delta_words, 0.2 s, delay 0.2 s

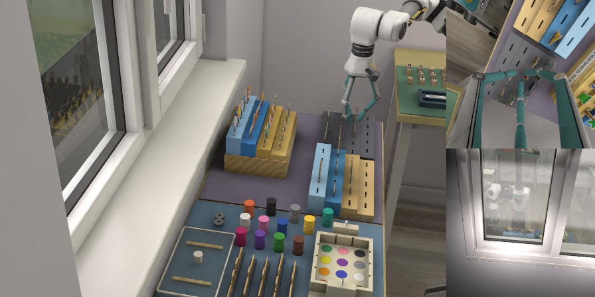R 384 851 1493, -1 100 0, -98 -1 22, 22, tips 0 -18 200, 15 8 199, -15 8 199. Base. Camera 937, 0 54 84, 100 0 0

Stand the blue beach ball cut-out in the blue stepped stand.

R right 17 down 52 away 40 tipright 1 open 1t500500500i500500500m500500500 B500500500
